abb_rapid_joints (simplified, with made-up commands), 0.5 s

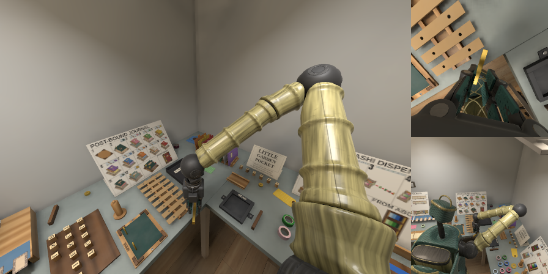R joints 136 45 38 141 -82 -56 -73, 475 -181 73, 1 1 -100, -48 -88 -1, 22. Torso joints 560. Base. Head -29 30. Camera 129 -44 634, 76 -42 -50, -49 -87 0
MoveAbsJ [135.6,45.0,37.6,140.9,-81.6,-56.1,-72.6], v10, fine, tool0;
g_MoveTo 21.8;
Set_torso [560.4];
Set_base [0.0,0.0,0.0];
Set_head [-29.0,29.9];

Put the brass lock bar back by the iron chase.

MoveAbsJ [133.9,44.1,36.7,140.6,-84.0,-54.5,-71.2], v40, fine, tool0;
Set_base [0.1,0.0,0.0];
